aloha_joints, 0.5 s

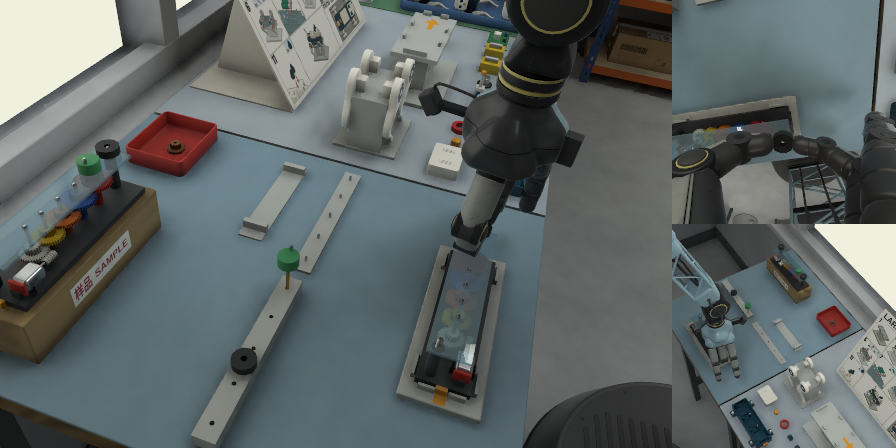R joints -17 27 -12 132 16 22 98, 530 57 68, 0 1 -100, -28 -96 -1, 20, tips 0 -24 157, 30 105 172, 0 19 160, -30 94 176. Torso joints 472. Camera 595 589 502, 15 -74 -66, -96 -26 8
[-0.292, 0.476, -0.202, 2.301, 0.277, 0.381, 1.707, 0.13, 0.000, -0.024, 0.157, 0.030, 0.105, 0.172, 0.000, 0.019, 0.160, -0.030, 0.094, 0.176, 0.472]

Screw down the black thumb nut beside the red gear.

[-0.534, 0.513, -0.470, 2.306, 0.571, 0.423, 2.474, 0.04, 0.000, -0.018, 0.155, 0.030, 0.107, 0.170, 0.000, 0.009, 0.155, -0.030, 0.094, 0.176, 0.472]
